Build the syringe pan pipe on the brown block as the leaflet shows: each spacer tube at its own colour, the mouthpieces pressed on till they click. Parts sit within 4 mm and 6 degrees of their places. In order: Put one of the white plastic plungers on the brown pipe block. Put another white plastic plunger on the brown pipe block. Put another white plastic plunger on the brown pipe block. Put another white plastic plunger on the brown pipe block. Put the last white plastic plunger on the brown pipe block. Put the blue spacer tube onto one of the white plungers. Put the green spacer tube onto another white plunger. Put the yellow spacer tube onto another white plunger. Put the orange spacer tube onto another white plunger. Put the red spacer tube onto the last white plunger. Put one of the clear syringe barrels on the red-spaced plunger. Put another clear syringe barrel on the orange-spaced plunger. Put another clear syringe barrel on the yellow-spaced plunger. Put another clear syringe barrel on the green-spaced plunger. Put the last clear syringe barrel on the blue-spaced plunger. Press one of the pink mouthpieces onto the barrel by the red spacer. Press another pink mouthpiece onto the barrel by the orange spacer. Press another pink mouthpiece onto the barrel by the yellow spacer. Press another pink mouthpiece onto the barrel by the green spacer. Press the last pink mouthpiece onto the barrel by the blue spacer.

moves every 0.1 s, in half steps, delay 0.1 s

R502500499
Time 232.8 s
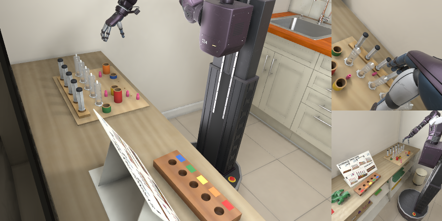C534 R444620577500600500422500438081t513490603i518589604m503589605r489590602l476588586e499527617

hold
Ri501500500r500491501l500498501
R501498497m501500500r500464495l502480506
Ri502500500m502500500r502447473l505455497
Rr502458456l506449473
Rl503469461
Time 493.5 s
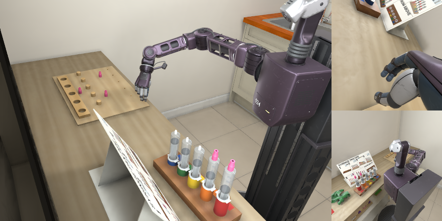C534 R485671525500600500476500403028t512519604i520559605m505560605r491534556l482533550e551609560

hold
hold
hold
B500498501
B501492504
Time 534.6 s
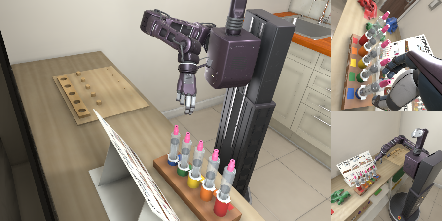C534 R527630447495600499501499400042t513512604i520567605m506567605r491534553l481533549e492584526

R552510569r500500502l501500501e494486525
R539508550e497490516
R526504531
R514502514
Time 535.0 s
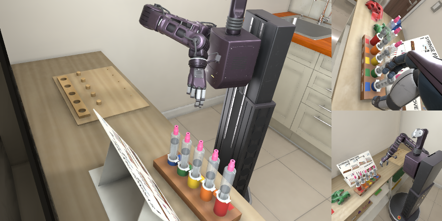C534 R536631460495600499502499400043t513512604i520567605m505567605r491534555l482533550e490580532

hold
hold
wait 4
R502502499
hold
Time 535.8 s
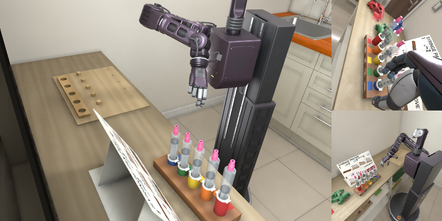C534 R537632461495600499502499400043t513512604i520567605m505567605r491534555l482533550e490580532

R502500499
hold
hold
hold
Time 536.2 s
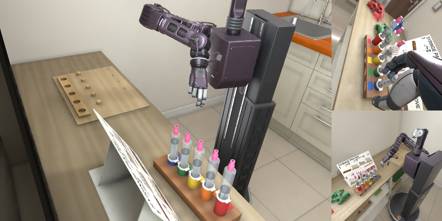C534 R537632461495600499502500400043t513512604i520567605m505567605r491534555l482533550e490580532

hold
hold
hold
hold
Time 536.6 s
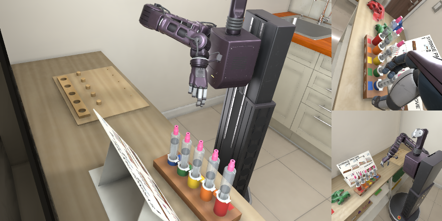C534 R537632461495600499502499400043t513512604i520567605m505567605r491534555l482533550e490580532

done
